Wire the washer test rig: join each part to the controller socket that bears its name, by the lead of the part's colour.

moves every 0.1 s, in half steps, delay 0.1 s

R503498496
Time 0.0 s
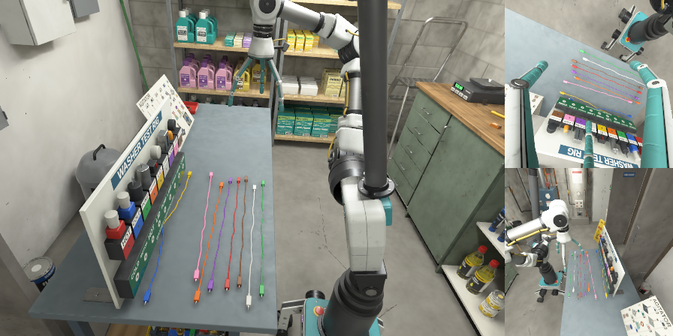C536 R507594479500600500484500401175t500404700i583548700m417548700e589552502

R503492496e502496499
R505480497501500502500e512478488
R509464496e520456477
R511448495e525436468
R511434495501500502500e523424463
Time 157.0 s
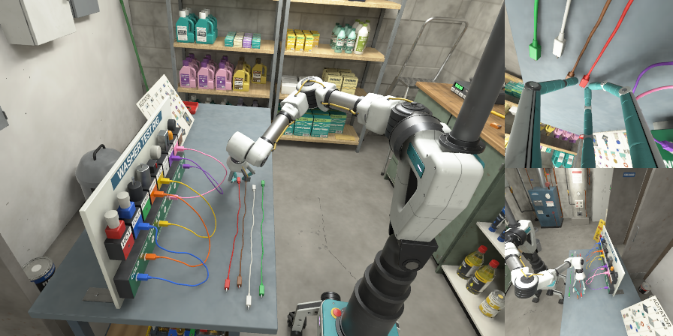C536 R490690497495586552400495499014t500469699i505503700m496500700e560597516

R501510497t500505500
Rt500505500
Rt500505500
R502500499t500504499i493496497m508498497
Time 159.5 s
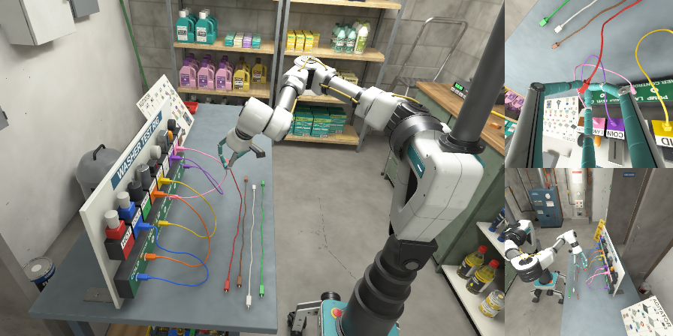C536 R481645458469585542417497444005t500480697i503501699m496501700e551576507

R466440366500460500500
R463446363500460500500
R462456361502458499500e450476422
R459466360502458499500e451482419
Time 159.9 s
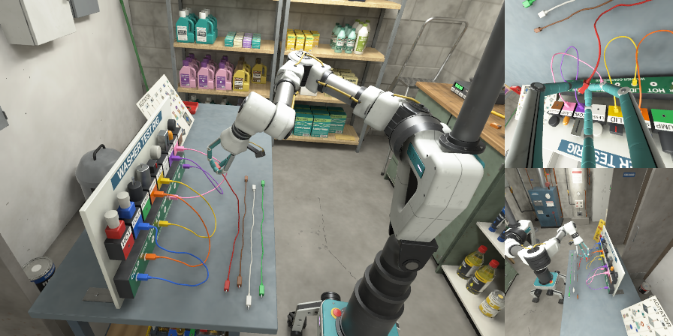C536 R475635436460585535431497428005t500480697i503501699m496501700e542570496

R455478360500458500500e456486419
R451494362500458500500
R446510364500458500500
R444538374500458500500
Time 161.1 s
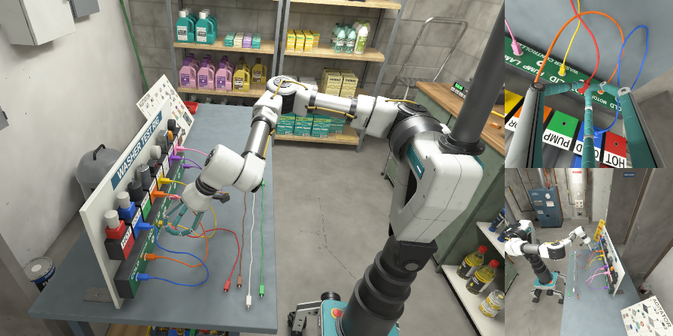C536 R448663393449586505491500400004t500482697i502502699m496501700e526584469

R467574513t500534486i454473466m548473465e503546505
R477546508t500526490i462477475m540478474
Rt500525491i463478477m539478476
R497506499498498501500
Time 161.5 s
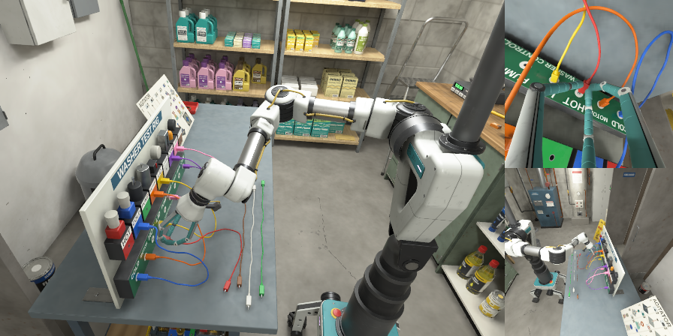C536 R443675395449586500500500400004t500481697i502502699m496501700e527592471

Rt500525491
hold
R501498497500500500500
R503498496t500522493i467480480m535480479
R510498498t500516496i474484486m528485485
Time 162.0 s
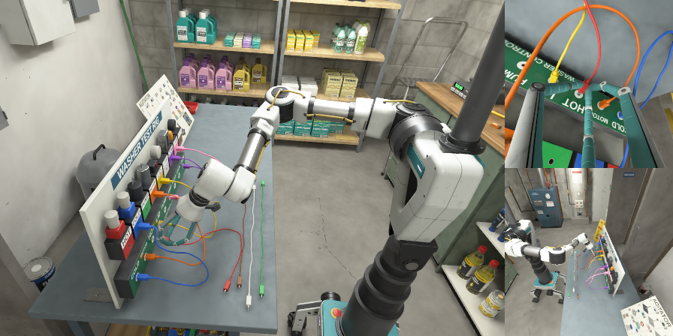C536 R443676395448586499501499400004t500481697i503502699m496501700e527593471

R521498497t500512497i479487489m523488488
R528498498t500509498i482490492m520490491
R528504498t500508498i485491493m517492492
R516522501500504504500t500506499i487492494m515493494
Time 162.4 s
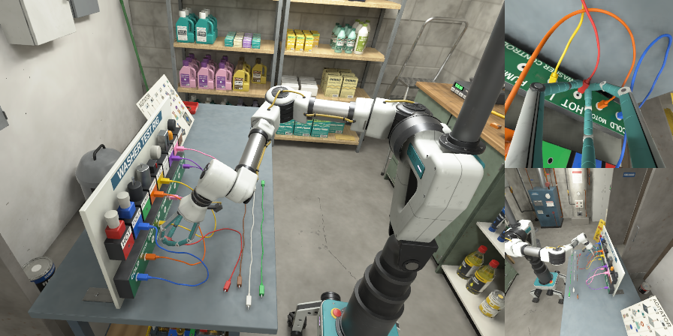C536 R444676394448586499501500400006t500480698i503502699m496501700e527593472

R504542500499508512500t500505499i488493494m514494494
R503562496495514522500t500505499i489494495m513494495
R507568492495516531500t500505499m512495495e507576497
R517566485494514529500i490495496e508574494
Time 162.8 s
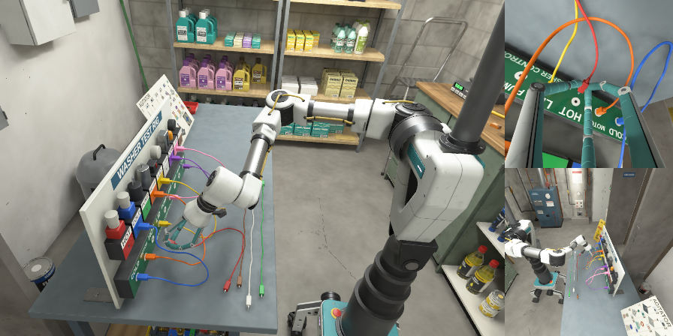C536 R446681395444583501497499400007t500478699i504501700m496501700e528598473

R522552481495510522500t500504499m511496496
R522540481497506512500
R517528485499504507500
R511516490i491496496
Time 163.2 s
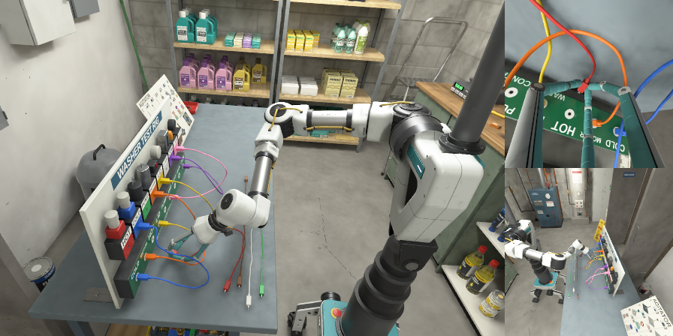C536 R448690393434575502491495401008t500477699i504501700m496501700e529608471

Rm511496496
Ri490495496
Rt500505499i489495496m512495495
Rt500506498i488494495m513494494
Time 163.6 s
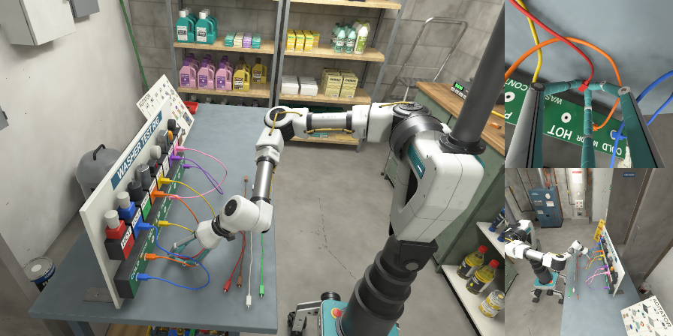C536 R449692392433574503490495401008t500478699i504501700m495501700e529610471

Rt500507498m514494494
Rt500509497i485492493m517492492
Rt500518495i475486487m527486486
Rt500525491i466481480m536481479
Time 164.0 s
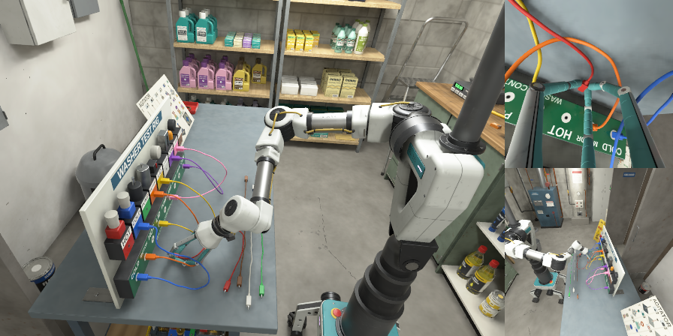C536 R449692392433574503490495401007t500478698i504501700m496500700e529610471

Rt500525491
Ri466482480
hold
hold
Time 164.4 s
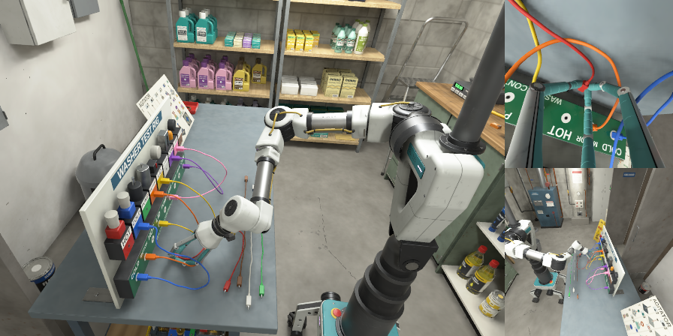C536 R449692392433574503490495401005t500480697i503501699m496500700e529610471

R495490504499500498500t500526490i464480477m539480476
R487478510500498496500
R476460515503494488500t500527491i463479477
R468446517506488480500t500526491
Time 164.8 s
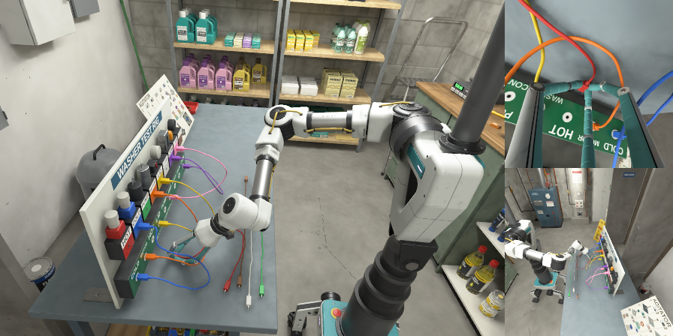C536 R448691393434575502490495401005t500480697i502501699m496501700e529609471

R467434513507484472500m539479475
R470428507506484471500e488416492
R480430500505488478500
R490440493502492486500
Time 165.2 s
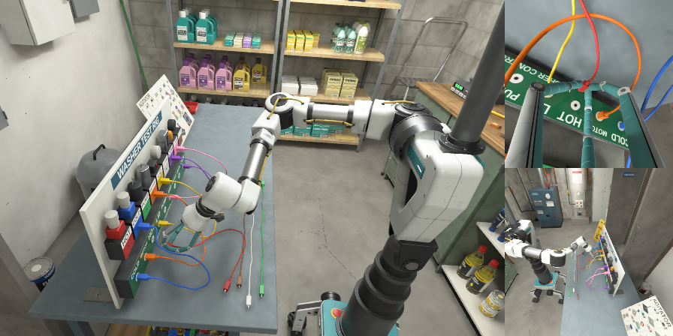C536 R443682395445583501498499400005t500480697i502501699m496501700e528599472

R497460493
hold
hold
hold
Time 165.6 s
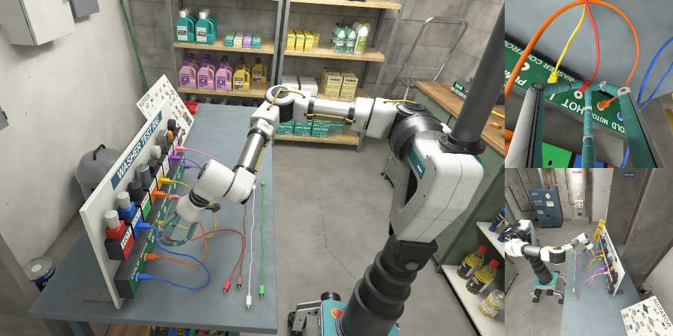C536 R443676395449586500500500400005t500480697i502501699m496501700e527592471

hold
hold
R496496495500492500500
R489496496500486500500
R485496496500486500500
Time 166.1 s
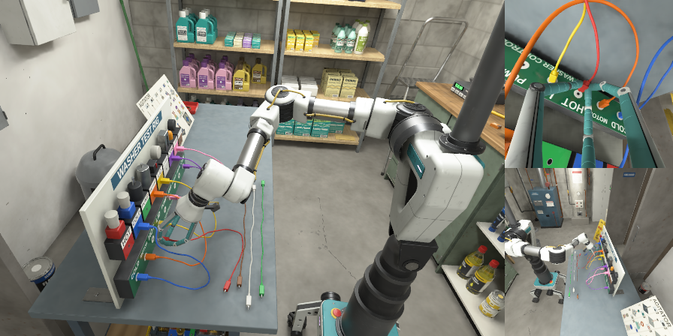C536 R442676394449586499502500400005t500480697i502501699m496501700e527592471

R484498499
R486498498
R486498498
R490498498
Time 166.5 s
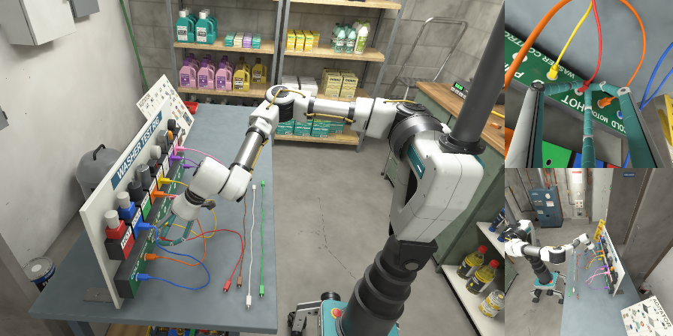C536 R440676394449586496507500400005t500480697i502501699m496501700e527592471

Rt500528489i461478474m542478473
Rt500532487i456475470m546475469
Rt500536485i452473465m550473464
Rt500538484i450471462m552471461
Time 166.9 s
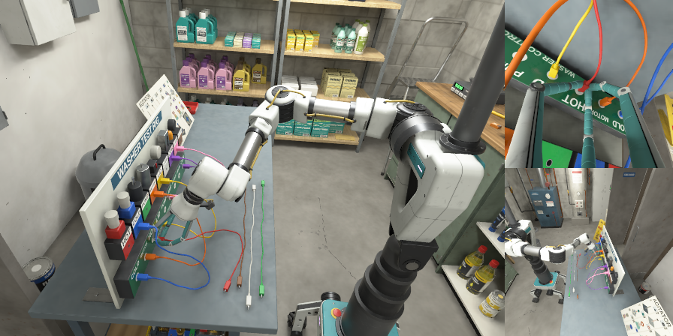C536 R439676394449586496507500400004t500481697i502502699m496501700e527592470

Rt500537484
R492498497
R475498498
R458500500
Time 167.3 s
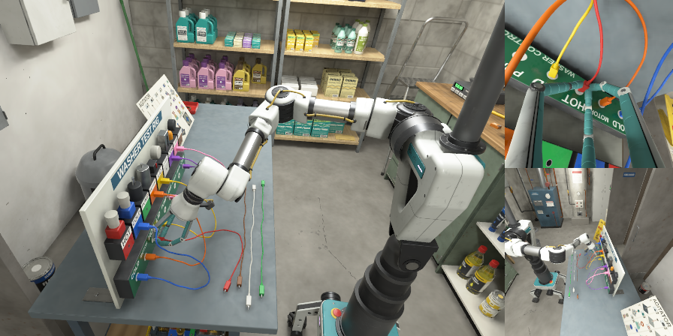C536 R439676394449586496507500400004t500482696i502502699m496501700e527592470

R458500500
R465498501
R480500500
R501500497e500494504
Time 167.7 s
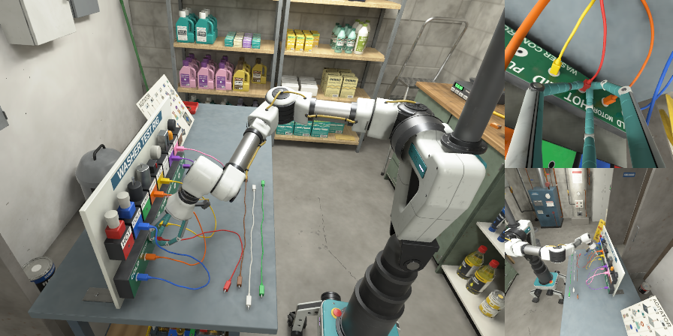C536 R436675394450586496507500400004t500482696i506501700m500502699e526593468

R503500496e501494506
R503500496e503496507
Rm548471462
hold
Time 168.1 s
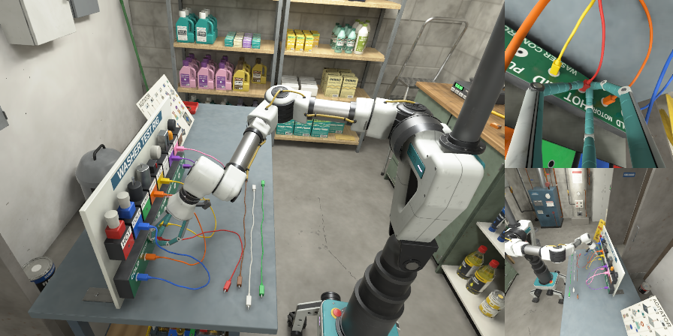C536 R436675394449586496507500400004t500482696i505501700m500502699e526592468

hold
hold
Rt500483501i498500498m498500499
hold
Rt500483501
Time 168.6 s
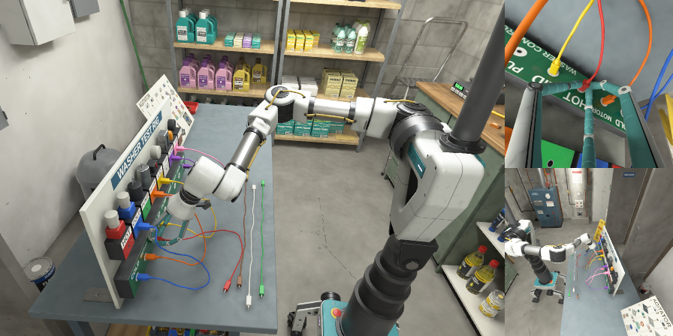C536 R436675394449586496507500400009t500475696i506501700m497501699e526592469

Rt500486501
Rt500496501m502500498
Rt500502500m503500497
Rt500505500m504499497
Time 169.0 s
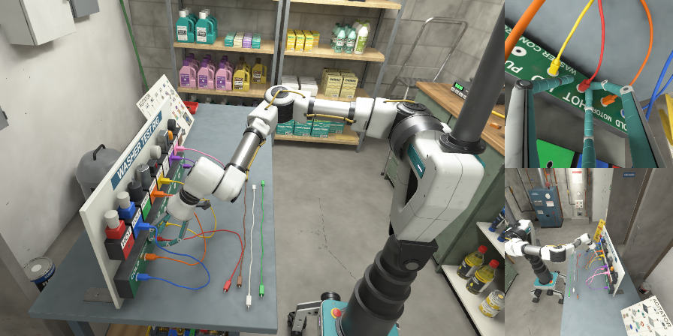C536 R436676394449586496507500400021t500460697i506502699m496502698e526592469

Rt500503500m504498497
Rm505497498
Rt500501500m505496499
Rm505495500
Rm504497500
Rt500498501m501499500
Rt500497501
R504496498t500497502m500500499
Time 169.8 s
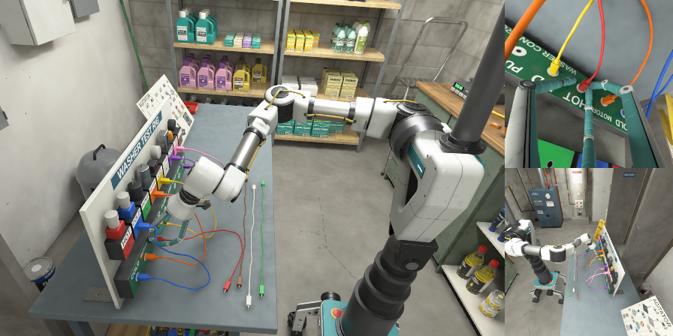C536 R436676394449586496507500400018t500464697i507502699m497502699e526592469

R512482497t500498501
R522464494m501499499
R538440496500494500500t500499500
R554422497500484500500i496498498
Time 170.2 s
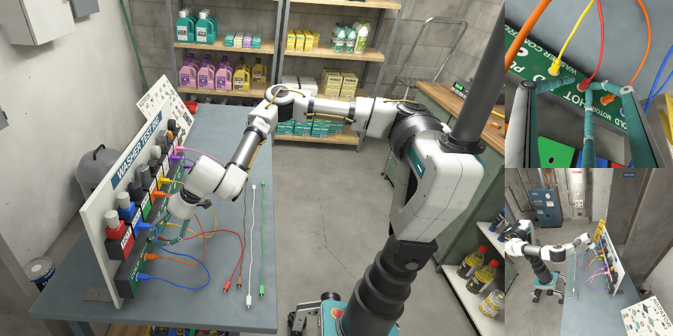C536 R437675394449586496507500400021t500461699i506503699m495503698e527591470

R575410496499472498500
R591406495499460498500i497499499
R608410490499452498500e544440581
R618420487499448498500e548444579
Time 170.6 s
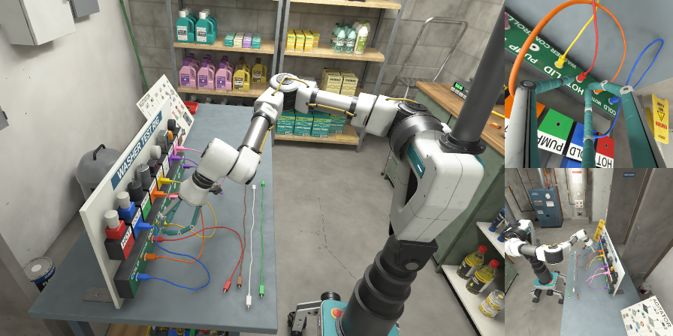C536 R447661393450586489519499402021t500460699i505502698m495502698e530583479

R628438480499448498500
R632460476498448496500
R634488471498448496500
R632512467497448497500
